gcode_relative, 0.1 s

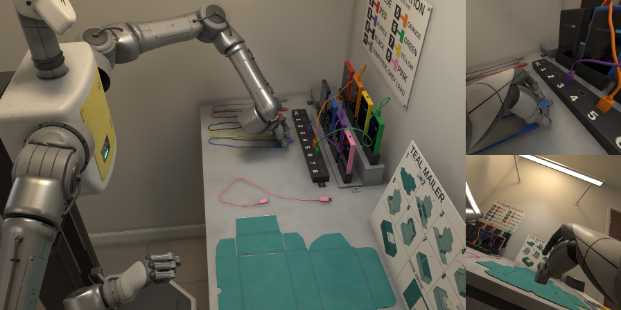R 276 -239 98, 84 31 -44, 47 -2 88, 9, tips 17 33 122, 18 68 124, 7 47 81, -11 44 71. L 659 333 3, 49 -11 -86, -23 -97 0, 7, tips 17 -34 121, 19 -68 123, 7 -47 80, -11 -44 71. Base. Camera 399 -912 1025, 3 76 -65, 100 -8 -4

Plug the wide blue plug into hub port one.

T1 G91 G1 X0.5 Y-0.1 Z-0.2
T2 G91 G1 X0.5 Y0.1 Z-0.4 A0.0 B0.0 C0.0 S8.8
T2 M100 (thumb) 0.4 -1.2 -0.5
